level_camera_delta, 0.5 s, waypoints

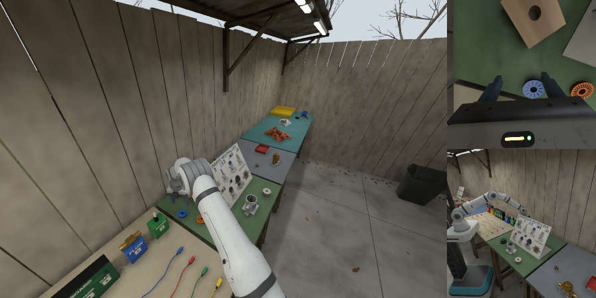R -259 749 645, 0 100 0, 99 0 -15, 76. Base. Camera 795, 0 51 86, 100 0 0

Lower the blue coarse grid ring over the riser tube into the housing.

R506475483500546500500 B500500500
